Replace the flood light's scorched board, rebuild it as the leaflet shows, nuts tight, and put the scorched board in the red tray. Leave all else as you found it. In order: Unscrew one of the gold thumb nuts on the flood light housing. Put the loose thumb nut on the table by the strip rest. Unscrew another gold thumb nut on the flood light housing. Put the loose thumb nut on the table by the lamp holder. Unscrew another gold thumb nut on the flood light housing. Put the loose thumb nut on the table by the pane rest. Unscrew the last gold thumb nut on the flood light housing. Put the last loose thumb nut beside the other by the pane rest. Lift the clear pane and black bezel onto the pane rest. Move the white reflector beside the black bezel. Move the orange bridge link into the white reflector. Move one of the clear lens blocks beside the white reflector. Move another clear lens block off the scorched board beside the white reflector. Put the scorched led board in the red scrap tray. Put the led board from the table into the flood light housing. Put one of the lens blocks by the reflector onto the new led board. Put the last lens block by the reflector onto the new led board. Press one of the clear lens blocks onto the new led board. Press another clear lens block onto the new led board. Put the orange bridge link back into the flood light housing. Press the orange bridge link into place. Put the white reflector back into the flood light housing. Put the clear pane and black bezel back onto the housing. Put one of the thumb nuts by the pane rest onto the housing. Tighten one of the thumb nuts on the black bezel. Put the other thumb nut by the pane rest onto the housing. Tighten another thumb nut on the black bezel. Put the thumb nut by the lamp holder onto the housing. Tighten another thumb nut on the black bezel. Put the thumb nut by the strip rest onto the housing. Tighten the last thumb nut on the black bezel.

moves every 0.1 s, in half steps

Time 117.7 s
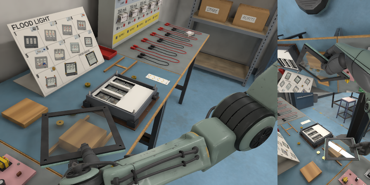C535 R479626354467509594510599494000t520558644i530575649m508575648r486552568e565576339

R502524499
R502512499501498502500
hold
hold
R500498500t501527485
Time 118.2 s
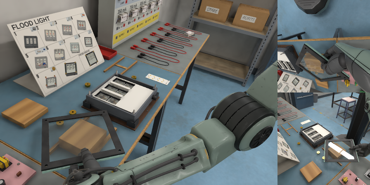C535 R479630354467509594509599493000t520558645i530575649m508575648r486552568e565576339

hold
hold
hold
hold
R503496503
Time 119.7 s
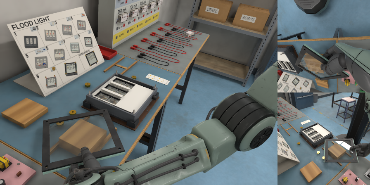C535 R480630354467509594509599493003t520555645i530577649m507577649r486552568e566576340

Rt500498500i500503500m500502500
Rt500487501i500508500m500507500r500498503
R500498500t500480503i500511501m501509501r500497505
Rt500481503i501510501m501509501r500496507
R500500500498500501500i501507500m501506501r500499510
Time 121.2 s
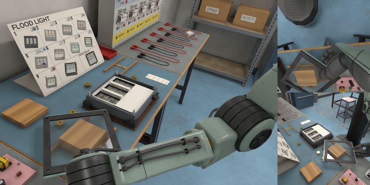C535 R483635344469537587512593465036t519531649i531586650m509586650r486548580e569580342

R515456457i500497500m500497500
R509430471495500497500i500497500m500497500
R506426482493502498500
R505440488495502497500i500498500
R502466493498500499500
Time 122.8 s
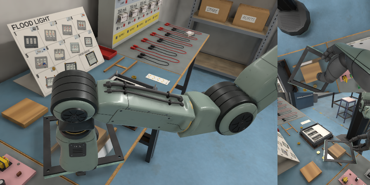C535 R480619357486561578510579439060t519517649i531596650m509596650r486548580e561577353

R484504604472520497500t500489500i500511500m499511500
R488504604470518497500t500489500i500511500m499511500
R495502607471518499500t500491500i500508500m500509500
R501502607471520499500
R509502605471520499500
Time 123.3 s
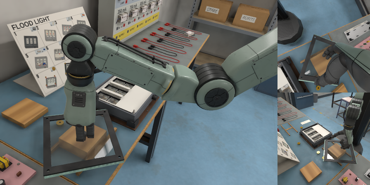C535 R478621385500581559498559419090t519502649i531611650m508611650r486548580e558576374

R513500604471520501500
R517500603472518503500
R523502602472518503500
R529502602472520505500
R533500601472520505500
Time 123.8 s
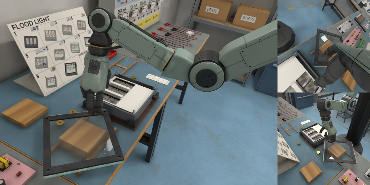C535 R484622412505594534480534408092t519501649i531611650m508612650r486548580e561576395

R540498597473520507500
R543498594473520507500
R551500590471520508500
R551500586473518509500
R545502569479516508500
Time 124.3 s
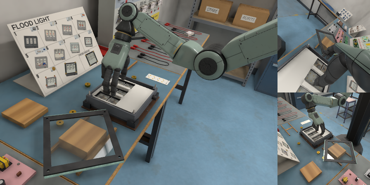C535 R497622436502600507462507408092t519501649i531611650m508612650r486548580e572577414

R535502547485512504500
R518502522492506502500
hold
hold
R501500502
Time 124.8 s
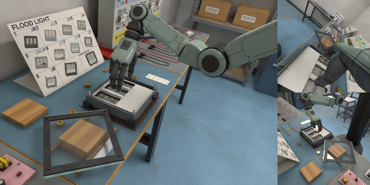C535 R501622442499600499457499410092t519501649i531611650m508612650r486548580e575577418

R501502502
R501518502
R500534500
R500542500
R499540498
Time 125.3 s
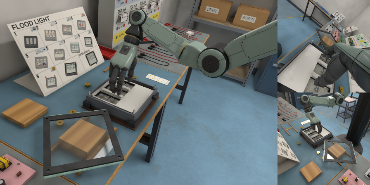C535 R501627442500600499457499410092t519501649i531611650m508612650r486548580e576578418

R499532498
R500522500
R500510500
hold
R500500500
hold
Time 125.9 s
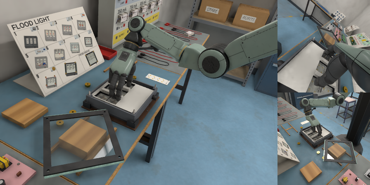C535 R501634442499600499457499410092t519501649i531611650m508612650r486548580e576578418

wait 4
R500502500
hold
hold
hold
Rt500503500i500496500m500497500
Rt500505500i500495500m500495500
Rt500505500i500495500m500495500
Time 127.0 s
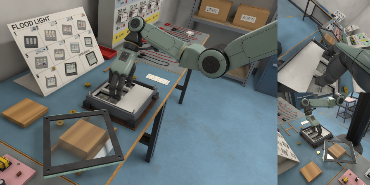C535 R501634442499600499457499410084t519504649i531607650m508608650r486548580e576578418

Rt500505500i500495500m500495500
Rt500505500i500495500m500495500
Ri499500500m500495500
Ri499498500m500499500
Rt501506500i500496500m500498499r500500498
Rt501507500m500497499r500500497
Rm500496500r500500497
Rt500507500i500495500r500501497
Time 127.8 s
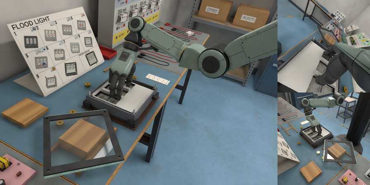C535 R501634442499600499457499410077t519508649i531604650m508604650r486548577e576578418

hold
R500500500
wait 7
R500502500t500503500i500498500m500498500
Rt501500500i500499500m500499500
R500504500t500499500i500501500m500501500
Ri500501500
Rt500499500i500502500m500502500
Rt500499500m500502500
Rt500495500i500506500m500506500
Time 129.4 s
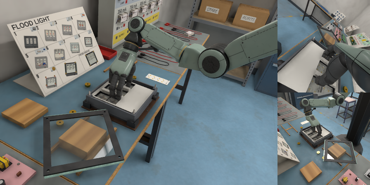C535 R501634442499600499457499410082t519505648i531606650m508607650r486549575e576578418

Rt500494500i500507500m500507500r500499502
Ri500505500m500504500r500499503
Rt500499500i500501500r500499503
Rt500503500i500497500m500498500r500500503
Rt500506500i500494500m500495500
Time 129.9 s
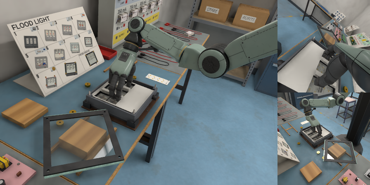C535 R501634442499600499457499410089t519502648i531610650m509611650r486548579e576578418

Rt500506500i500494500
Rt500506500i500494500m500495500
Rt500501500i500494500m500495500
Ri500499500m500499500
Rt500508501i499497501m500498500r500500499
Rt500510501r500500497
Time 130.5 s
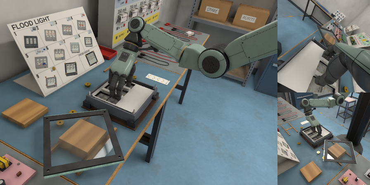C535 R501634442499600499457499410080t519506649i531605650m508605650r486548579e576578418

Ri500496500
R500500500m500497500r500500497
Rt501507500
R499502498r500501498
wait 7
R500500500t500504500i500499500m500499500
Rt499500500i500499500m500499500
R500500500t500499500i500501500m500501500
Rt500499500
Rt500499500i500502500m500502500
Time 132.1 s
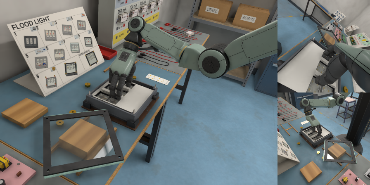C535 R501634442499600499457499410082t519505649i531606650m509606650r486549575e576578418

Rt500499500i500502500m500502500
Rt500496500i500504500m500504500
hold
Ri500503500m500503500r500500501
Rr500499503
Rt500501500i500498500m500498500r500499505
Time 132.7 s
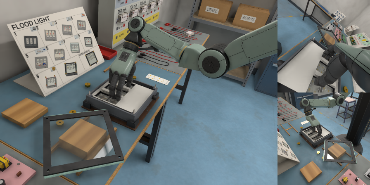C535 R501634442499600499457499410090t519502649i531610650m509611650r486549577e576578418

Rt500504500i500495500m500495500
Ri500495500
Rt500504500i500495500m500495500
Rt500504500i500495500m500495500
Rt500499500i500499500m500495500
Rt500504500i499498500m500499499r500500499
R501500502t500507500i499497500m500498499r500500498
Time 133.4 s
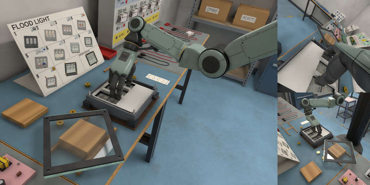C535 R501634442499600499457499410079t519505649i531604650m509603650r486548580e576578418

Ri500496500r500500497
Rt500507500m500497500r500500497
Ri500495500m500496500
Rr500501498
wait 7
R500498500t500503500i500498500m500498500
Rt500499500i500499500m500499500
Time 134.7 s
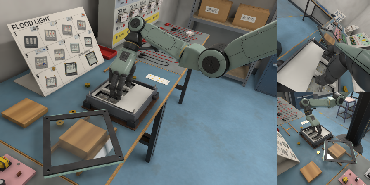C535 R501634442499600499457499410077t519507649i531603650m509603650r486549575e576578418

R500498500i500501500m500501500
hold
Rt500499500i500502500m500502500
hold
R499500498t500495500i500505500m500505500
Rt500496500i500506500m500505500r500499502
Rr500499503
Rr500499504
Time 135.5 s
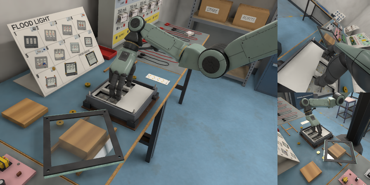C535 R501634442499600499457499410089t519502649i531611650m509610650r486549577e576578417

Rt500502500i500497500m499498500
Rt500505500i500494500m499495500
hold
Rt500505500i500494500m500495500
Rt500505500i500494500m500495500
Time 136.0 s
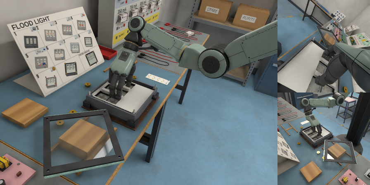C535 R501634442499600499457499410079t519506649i531604650m508605650r486548579e576578417

Rt501500500i500494500m500495500
Rt500504500i499498500m500499500
Rt501514500i499495500m500496499r500501498
R501500502t501522499i499492500m500492499r500500496
Rt501524499i499489500m500490499
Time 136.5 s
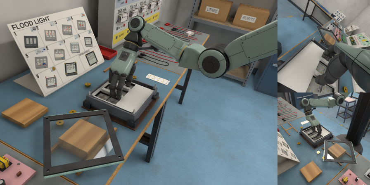C535 R501634442499600499457499410075t519509649i531602650m508603650r486549576e576578418

Rt501524498i499487499m500488498r500500497
Rr500500497
Rr500500497
Rr500501497
Rr500501497
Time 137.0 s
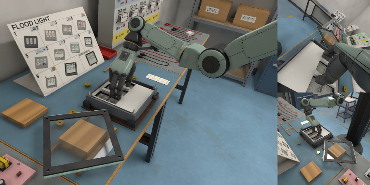C535 R501634442499600499457499410074t519509649i531602650m508602650r486549572e576578418

hold
Rr500501497
R500498500
R500490500
R500478500r500502499
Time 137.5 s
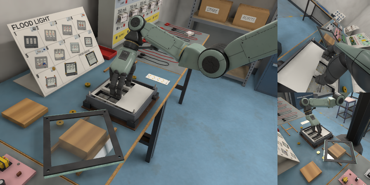C535 R501632442499600499457499410074t519509649i531602650m508602650r486550568e576578418

R500466500
R502458499
R500454500
R500456500
R500472500
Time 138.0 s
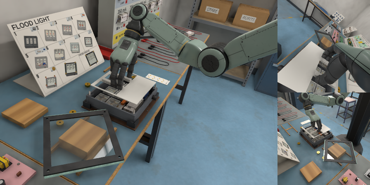C535 R501621442499600500457499410074t519509649i531602650m508602650r486552568e575577418

hold
hold
hold
R487500473
R475500443
R466500424499500498500
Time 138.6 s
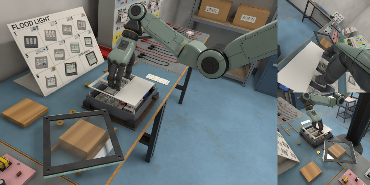C535 R498621436499600499457499410074t519508649i531602650m508602649r486552568e574578415

R463500421
R463502421
R465502420
R464500418
R464500417
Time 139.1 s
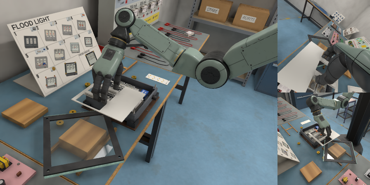C535 R488621414501600499456500410074t519508649i531602650m508602649r486552568e571581405

R462502417
R462502419
R462500419
R462500419500500500500
R464506418
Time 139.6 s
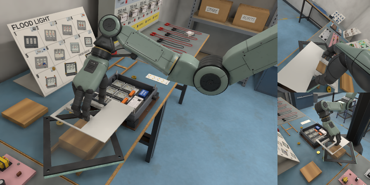C535 R477622392501600500456500410074t519508649i531602650m508602649r486552568e565580395

R468516426
R480534456
R494548485
R500542500
R501528502
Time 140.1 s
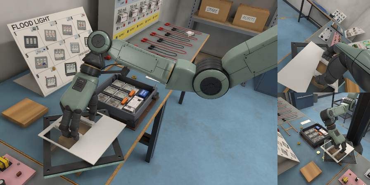C535 R473631381501600499457500410074t519508649i531602650m508602649r486552568e564580390

R500512500
hold
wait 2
Rt500512500i500494500m500495500
Rt500499500i500499500m500499500
R501502502i500501500m500501500
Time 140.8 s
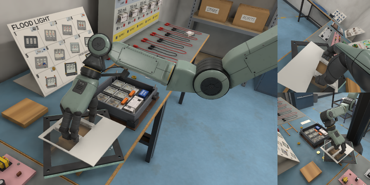C535 R472633381501600499456500410077t519506649i531602650m508602650r486552568e564580390

hold
Rt500501500i500501500m500501500
Rt500499500i500501500m500501500
Rt500495500i500505500m500505500r500500501
Rt500491500i500510500m500510500r500498505
Ri500509500m500509500r500499506
Rt500497500m500505500r500499506
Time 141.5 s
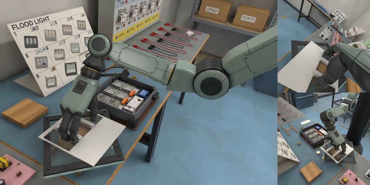C535 R472633381501600499456500410096t519498649i531613650m508613650r486551572e564580390

Ri500501500m500501500r500499506
Rr500498505
Rr500498504
hold
R500486500
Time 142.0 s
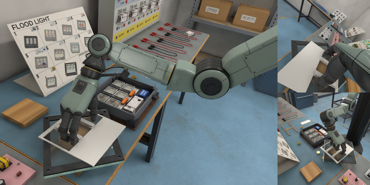C535 R472633381501600499456500410097t519498649i531614650m508614650r487548579e564580390

R500462500
R500448500
R502450499
R500466500
R498486501
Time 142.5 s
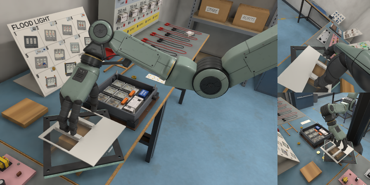C535 R473622381500600499456500410097t519498649i531614650m508614650r487548580e563579390

hold
R500500500
hold
Ri499500500m500499500
Rt501498500i497503500m499486499
Rt500494500i493507500m498454479
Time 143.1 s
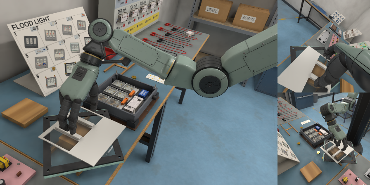C535 R472622381501600499456500410096t519498649i530615650m508610649r487548580e563579390

Rt500491499i492509499m499447457
Rt500492499i492507499m501461451
Rm501485468
hold
Rm501499493
